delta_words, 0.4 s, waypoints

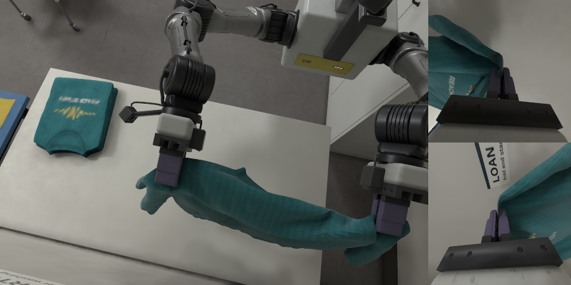R -65 458 99, -20 30 -93, 6 95 30, 3. L 305 459 19, -20 31 -93, -7 -95 -30, 4. Base. Camera 1138, 3 94 34, 100 -3 0

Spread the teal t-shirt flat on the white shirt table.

R down 50 away 1 tipaway 0 close 3 L down 51 tipaway 0 close 4
